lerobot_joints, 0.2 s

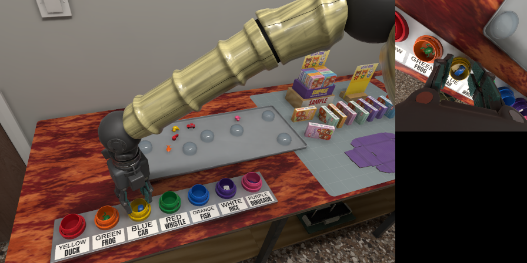R joints 126 4 50 101 -53 -54 57, 659 141 63, 0 -1 -100, 26 -97 1, 44. Torso joints 507. Camera 238 147 647, 70 -29 -66, -35 -94 3
{"j1.pos": 126.0, "j2.pos": 3.6, "j3.pos": 50.1, "j4.pos": 101.1, "j5.pos": -53.4, "j6.pos": -53.9, "j7.pos": 56.7, "grip.pos": 40, "t1.pos": 506.7}

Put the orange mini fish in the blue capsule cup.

{"j1.pos": 126.1, "j2.pos": 4.0, "j3.pos": 49.9, "j4.pos": 100.7, "j5.pos": -53.1, "j6.pos": -54.2, "j7.pos": 56.6, "grip.pos": 40, "t1.pos": 506.8}
